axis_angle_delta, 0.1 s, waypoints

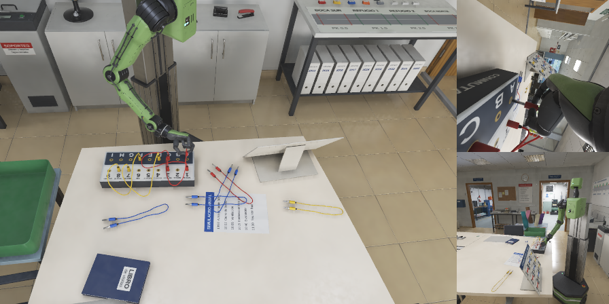R 334 -311 111, 76 -50 -42, 57 82 6, 2, tips 18 34 106, 19 57 108, 7 45 62, -11 44 55. Base. Camera 929 -1110 1358, -27 57 -77, 85 52 8

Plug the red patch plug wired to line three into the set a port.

position: 0.0 0.0 -0.4; rotation: 0.41 -0.91 0.00 2.5; gripper: 0.0; thumb: 0.1 0.9 -0.5; index: 0.1 -0.9 -0.5; middle: 0.0 0.0 0.0; ring: 0.1 -0.1 0.1
base: 0.0 0.0 0.0
